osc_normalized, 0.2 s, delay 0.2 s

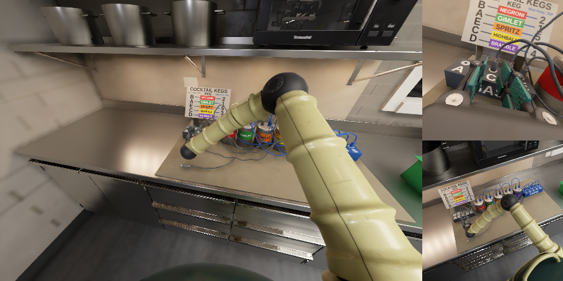R 886 200 116, 100 3 -9, 2 -100 -7, 29. Base. Camera 136 12 603, 80 10 -60, 13 -99 0

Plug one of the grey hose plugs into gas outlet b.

[-0.113, 0.012, 0.026, 0.084, 0.171, 0.123, 0.48, 0.000, 0.000, 0.000]
